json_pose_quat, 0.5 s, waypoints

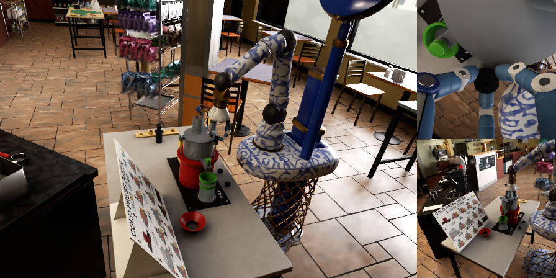R 381 68 273, 0 0 -100, -89 -46 0, 22, tips 0 -18 147, 17 10 147, -16 9 146. Base. Camera 834 1052 878, -34 -80 -50, -94 34 9
{"arm": {"position": [0.381, 0.068, 0.273], "rotation": [0.001, 0.853, -0.522, 0.002], "gripper": 0.022, "thumb": [0.000, -0.018, 0.147], "index": [0.017, 0.010, 0.147], "middle": [-0.016, 0.009, 0.146]}, "base": [0.000, 0.000, 0.000]}

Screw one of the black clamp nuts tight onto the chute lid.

{"arm": {"position": [0.381, 0.067, 0.273], "rotation": [0.000, 0.982, -0.189, 0.002], "gripper": 0.027, "thumb": [0.000, -0.022, 0.147], "index": [0.019, 0.011, 0.147], "middle": [-0.019, 0.011, 0.147]}, "base": [0.000, 0.001, 0.000]}
